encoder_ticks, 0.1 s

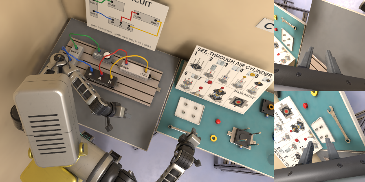R joints -4 29 28 133 -140 90 -78, 410 -380 148, 71 0 -70, -69 18 -70, 33. L joints 67 22 -88 131 -137 74 -49, 307 -68 108, 29 -50 -82, -29 77 -57, 33. Torso joints 461. Base. Camera 128 -172 1182, 28 12 -95, 55 -83 6
2000,2382,2370,3561,454,3074,1159,33,2809,2298,1044,3533,493,2892,1488,33,461,0,0,2048

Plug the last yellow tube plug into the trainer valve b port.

2000,2382,2370,3560,454,3074,1159,33,2729,2281,1069,3496,458,2804,1548,33,461,0,0,2048
